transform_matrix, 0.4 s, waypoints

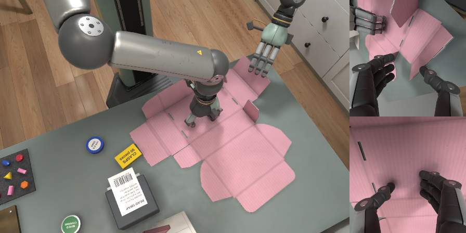R 521 -69 20, 1 0 -100, 0 100 0, 52, tips 0 -36 145, 23 31 146, 0 33 146, -23 33 147. L 510 183 97, 28 -54 -79, -35 71 -61, 51, tips 0 34 145, 23 -35 147, 0 -35 147, -23 -35 147. Base. Camera 769 -356 835, -34 24 -91, 58 81 0
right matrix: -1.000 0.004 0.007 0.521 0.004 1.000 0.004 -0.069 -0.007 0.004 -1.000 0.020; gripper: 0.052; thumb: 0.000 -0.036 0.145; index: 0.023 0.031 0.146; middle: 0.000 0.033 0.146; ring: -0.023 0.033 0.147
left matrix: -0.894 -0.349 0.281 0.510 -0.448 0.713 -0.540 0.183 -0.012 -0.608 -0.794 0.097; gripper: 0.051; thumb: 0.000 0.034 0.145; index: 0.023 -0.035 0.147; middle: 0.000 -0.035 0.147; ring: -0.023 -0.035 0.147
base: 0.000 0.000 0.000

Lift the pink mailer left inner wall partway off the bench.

right matrix: -1.000 0.010 0.009 0.518 0.010 1.000 0.011 -0.069 -0.009 0.011 -1.000 0.008; gripper: 0.051; thumb: 0.000 -0.033 0.146; index: 0.023 0.041 0.148; middle: 0.000 0.036 0.148; ring: -0.023 0.033 0.146
left matrix: -0.893 -0.352 0.280 0.511 -0.450 0.699 -0.556 0.214 0.000 -0.623 -0.783 0.066; gripper: 0.047; thumb: 0.000 0.029 0.144
